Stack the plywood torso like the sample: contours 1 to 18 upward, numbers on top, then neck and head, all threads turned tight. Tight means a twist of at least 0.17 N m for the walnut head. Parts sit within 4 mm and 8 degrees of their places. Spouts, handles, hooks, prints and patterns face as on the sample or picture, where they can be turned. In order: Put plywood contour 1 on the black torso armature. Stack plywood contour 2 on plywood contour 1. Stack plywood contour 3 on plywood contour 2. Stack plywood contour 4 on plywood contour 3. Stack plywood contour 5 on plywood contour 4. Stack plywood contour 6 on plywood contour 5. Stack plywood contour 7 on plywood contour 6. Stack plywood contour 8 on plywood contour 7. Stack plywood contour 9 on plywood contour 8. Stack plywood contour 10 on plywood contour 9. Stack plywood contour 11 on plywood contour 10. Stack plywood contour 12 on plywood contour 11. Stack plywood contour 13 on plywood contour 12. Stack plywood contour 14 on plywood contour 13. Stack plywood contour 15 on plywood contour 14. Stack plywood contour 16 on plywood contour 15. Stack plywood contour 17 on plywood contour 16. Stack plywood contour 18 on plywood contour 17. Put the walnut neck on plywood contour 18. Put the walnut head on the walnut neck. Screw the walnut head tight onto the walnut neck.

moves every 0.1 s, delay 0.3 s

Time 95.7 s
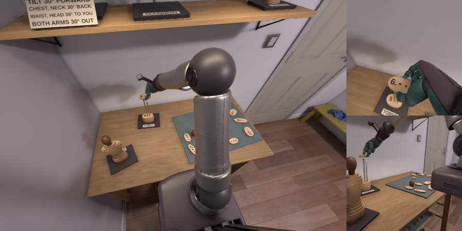C552 R461639394454588493488501599023t515520624i515572625m506545562r490542556l478542551e523542306

R500507499497500500500
R501508500496500499500
R502509501496500499500
R502509501
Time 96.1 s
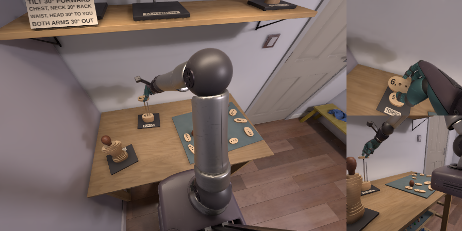C552 R459641392454588492488503599023t515520624i515572625m506545562r490542556l478542551e521543307

R502509500499500500500
R501510499502500501500
R501510498504500501500
R501512497505500501500
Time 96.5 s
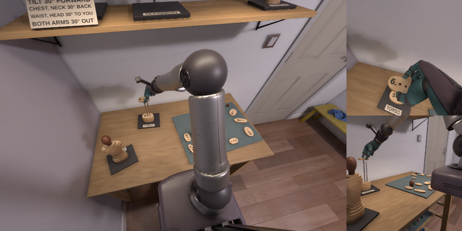C552 R459644392455589489488506599023t516520624i515572625m506545562r490542556l478542551e520544308

R501514497
R501521498
R501531498501500500500
R501545499
